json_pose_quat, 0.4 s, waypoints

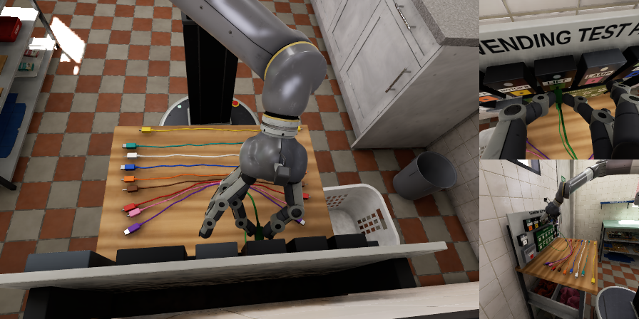R 752 -9 1075, 66 -17 -73, -28 -96 -4, 10, tips 0 -18 175, 30 95 176, 0 15 177, -30 95 176. Camera 863 -119 1565, -45 17 -88, 16 98 11
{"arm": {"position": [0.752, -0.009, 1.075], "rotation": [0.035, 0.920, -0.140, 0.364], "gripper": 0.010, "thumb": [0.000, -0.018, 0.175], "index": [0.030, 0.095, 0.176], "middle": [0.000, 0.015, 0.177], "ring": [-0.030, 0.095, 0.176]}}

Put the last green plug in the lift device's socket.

{"arm": {"position": [0.760, -0.012, 1.074], "rotation": [0.036, 0.919, -0.140, 0.366], "gripper": 0.000, "thumb": [0.000, -0.001, 0.168], "middle": [0.000, -0.011, 0.165]}}
